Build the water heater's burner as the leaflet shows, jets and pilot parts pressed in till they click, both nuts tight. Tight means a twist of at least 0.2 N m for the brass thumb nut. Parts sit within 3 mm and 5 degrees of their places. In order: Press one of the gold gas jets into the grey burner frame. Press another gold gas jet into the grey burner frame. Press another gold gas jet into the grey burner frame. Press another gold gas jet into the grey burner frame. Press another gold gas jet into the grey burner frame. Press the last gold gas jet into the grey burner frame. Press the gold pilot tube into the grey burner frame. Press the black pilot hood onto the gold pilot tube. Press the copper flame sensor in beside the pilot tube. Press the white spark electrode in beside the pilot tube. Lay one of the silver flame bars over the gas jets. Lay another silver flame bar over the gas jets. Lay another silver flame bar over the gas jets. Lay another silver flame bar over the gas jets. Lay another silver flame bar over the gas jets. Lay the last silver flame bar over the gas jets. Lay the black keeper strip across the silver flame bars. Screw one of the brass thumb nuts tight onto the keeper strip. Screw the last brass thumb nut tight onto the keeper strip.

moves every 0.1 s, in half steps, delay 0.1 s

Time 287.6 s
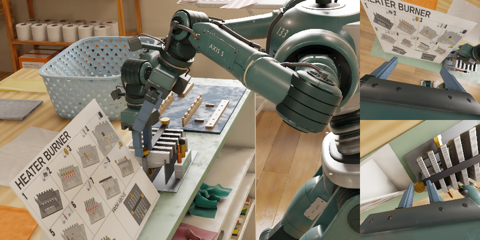C523 R468671598500600500548500588032e508612660 L475620536455588511524500597110e546589473

R500500500500384500500
R500500500499384503500
R500498500499384503500
R500500500501384502500e499494498
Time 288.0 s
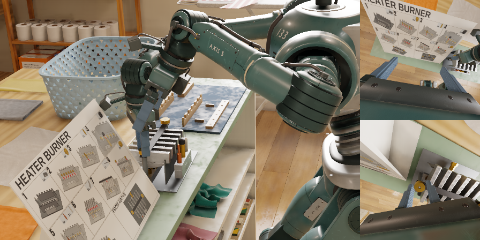C523 R468671597500600500458500591032e508612660 L475620536454588511524500597110e546590473

R500500500500384500500
R499500498500384500500
R500502500500384500500
R500500500499382503500e501498502
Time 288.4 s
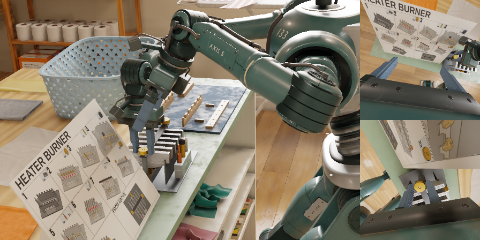C523 R468671597501600500405501530032e508611660 L475620536454588511524500597110e546590473

R500500500499384503500
R500500500499384503500
R500502500501384502500e500498500
R500498500501384502500
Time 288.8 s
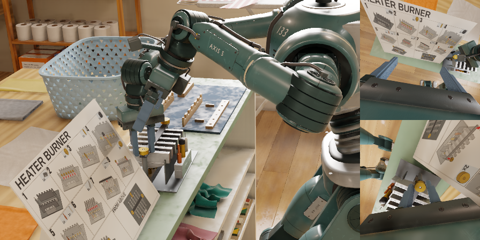C523 R468671597501600500414500450032e508612660 L475620536455588511524500597110e546589473

R500498500501382502500
R500500500500390500500
R500500500500430500500
R500500500500474500500e501494502
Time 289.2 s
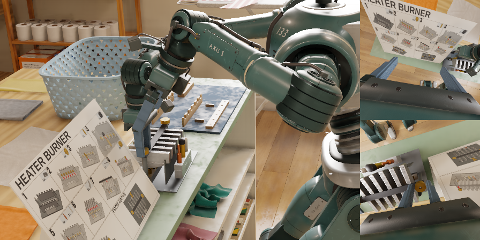C523 R468671597501600500475500403032e508611660 L475620536455588511524500597110e546589473

hold
hold
R500500500500546500468
R500500500500592500500
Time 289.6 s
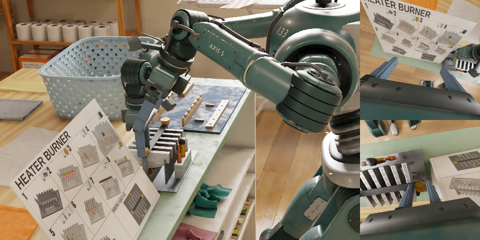C523 R468671597501600500477500403032e508611660 L475620536454588511524500597110e546589473

R500500500499614498500e501502502
R499500503499618498500
R499500503501618497500e500496500
R499500503501616497500
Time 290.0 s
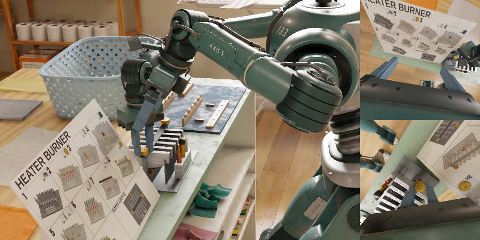C523 R468671597500600499414500449026e508611660 L475620536454588511524500597110e546589473

R499500503501616497500
R501500502501616497500e499498498
R501500502501618497500
R501500502501618497500
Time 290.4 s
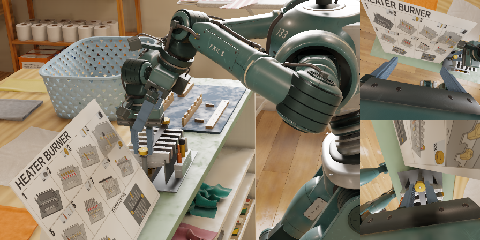C523 R468671597500600500405500530026e508611660 L475620536454588511524500597110e546589473

R501500502501616497500
R501500502501616497500e503500501
R501500502499616498500
R501500502499616498500
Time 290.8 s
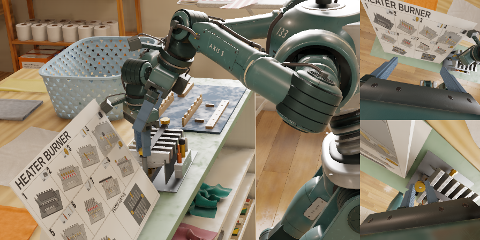C523 R468671597500600500458500591026e508612660 L475620536454588511524500597110e546589473

R501500502499616496500e501502502
R501500502499616496500
R501500502499616498500
R501500502499616498500e499500503
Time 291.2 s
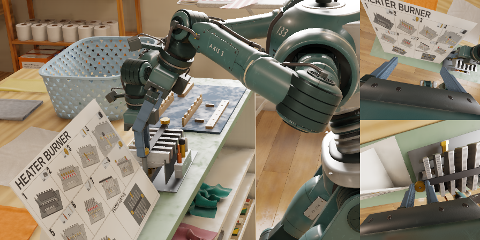C523 R468671597501600500539500592026e508612660 L475620536455588511524500597110e546589473

R501500502499616498500
R501500502501616497500
R501500502501618497500e499500496
R501500502501608497500
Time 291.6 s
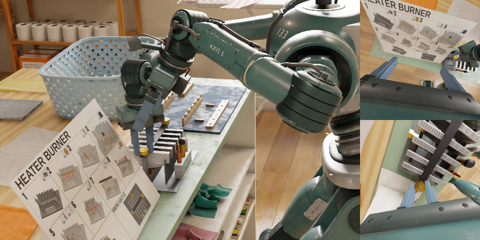C523 R468671597501600500594500533026e508613660 L475620536454588511524500597110e546590473

R501500502502570499500
hold
hold
R500500500500500500500
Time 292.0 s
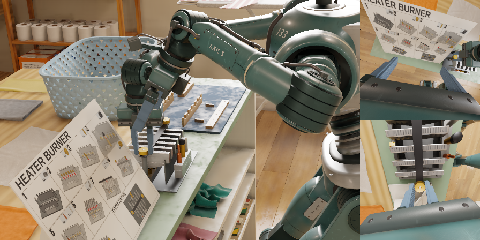C523 R468671597500600500600500492026e508613660 L475620536455588511524500597110e546589473

hold
R500500500500492500510
R500500500500454500506
R501500502500412500500
R500500500500388500500e499492498
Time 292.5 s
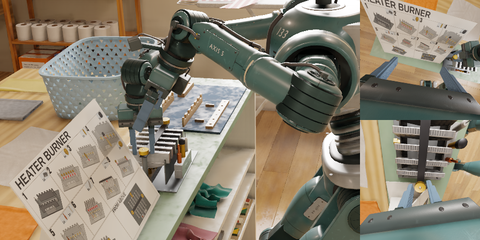C523 R468671597500600500599500513032e508613660 L475620536455588511524500597110e546589473

R500500500501384502500
R499498498499384503500
R500498500498384501500
R500500500500384500500e499494496
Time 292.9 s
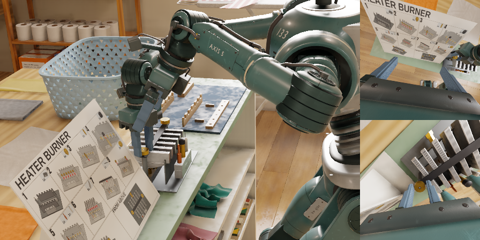C523 R468671597500600500557500582032e508612660 L475620536455588511524500597110e546590473

R500500500501384502500
R499500498501384502500
R500500500500384500500
R500500500500382500500e503496501
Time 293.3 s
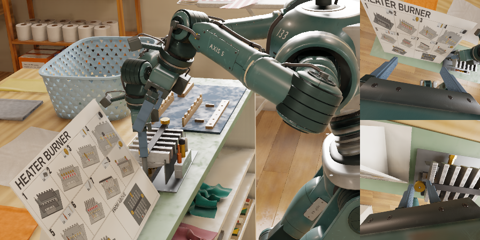C523 R468671597500600500488500599032e508612660 L475620536454588511524500597110e546590473

R500500500499384503500
R500500500499384503500
R500502500500384500500
R500500500500384500500e500496500
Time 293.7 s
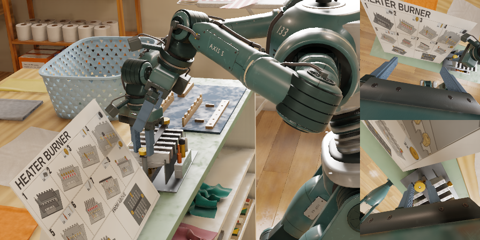C523 R468671597500600500418500558032e508612660 L475620536454588511524500597110e546589473

R500500500501384502500
R500498500499384503500
R500498500499384503500e497496499
R500502500501384502500
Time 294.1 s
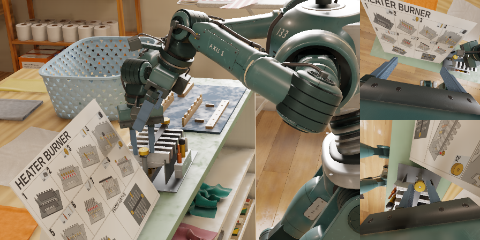C523 R468671597501600500405501469032e508611660 L475620536454588511524500597110e546589473

R500500500501382502500
R500500500500384500500e499496498
R500500500500390500500
R500500500500432500500
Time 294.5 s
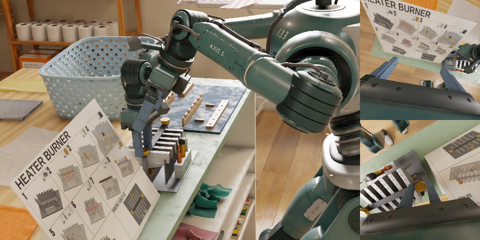C523 R468671597501600500459501409032e508611660 L475620536454588511524500597110e546590473

R500498500498472501500
hold
R500500500
R500502500500506500468
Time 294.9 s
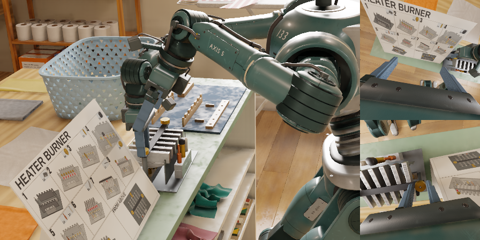C523 R468671597501600499480500402032e508611660 L475620536454588511524500597110e546590473

R500500500502530499500
R500500500502558499500
R501500502500572500500
R501500502500576500500
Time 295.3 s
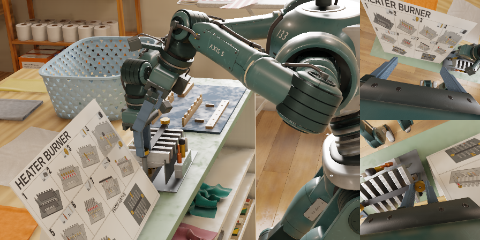C523 R468671597501600500460500408025e508611660 L475620536454588511524500597110e546590473

R501500502499576498500e501498502
R501500502499576498500
R501500502501574497500
R500500500502572499500
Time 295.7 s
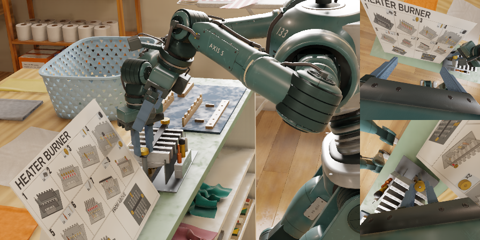C523 R468671597501600499415500448025e508611660 L475620536455588511524500597110e546589473

R500500500502554499500e499496496
R500500500500536500500
R500500500500498500500 L500500500
hold
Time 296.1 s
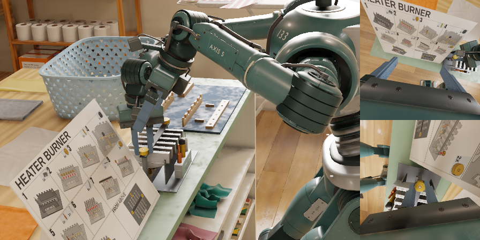C523 R468671597500600500402500479024e508611660 L475620536455588511524500597110e546590473

hold
hold
hold
R500500500500518500500
R500500500500534500500
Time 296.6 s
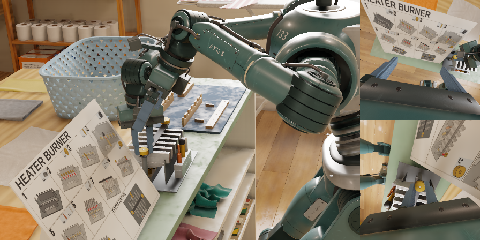C523 R468671597500600500404500473024e508611660 L475620536454588511524500597110e546590473

R500500500500530500500
hold
hold
hold
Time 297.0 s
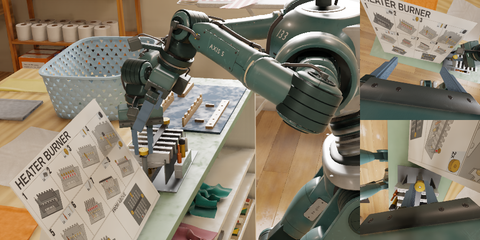C523 R468671597500600500401500488024e508612660 L475620536455588511524500597110e546590473

R500500500500502500536
hold
hold
hold
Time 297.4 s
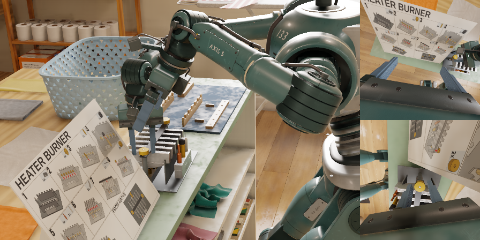C523 R468671597500600500401500489042e508612660 L475620536455588511524500597110e546590473

hold
hold
R500500500500522500500
R500500500500560500500
